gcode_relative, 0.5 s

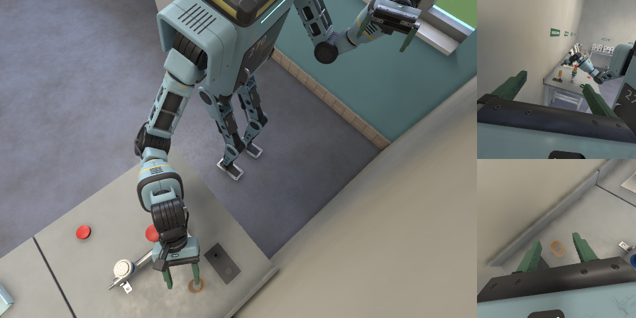R 349 -736 180, 52 -51 -69, -70 -71 0, 61. L 413 82 432, 7 -100 -7, -99 -6 -9, 110. Base. Camera 443 -631 941, -23 33 -92, 80 60 1

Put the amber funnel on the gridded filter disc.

T1 G91 G1 X-7.3 Y25.6 Z-47.2
